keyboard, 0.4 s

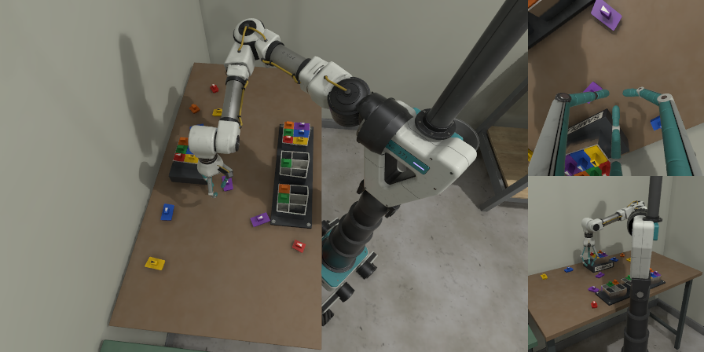R -174 969 512, 0 100 0, -90 0 -43, 31, tips 0 -22 200, 19 11 200, -19 11 199. Base. Camera 1946, 0 86 50, 100 0 0

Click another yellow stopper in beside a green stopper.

> d2 r1 s1 B 1 -6 1.3
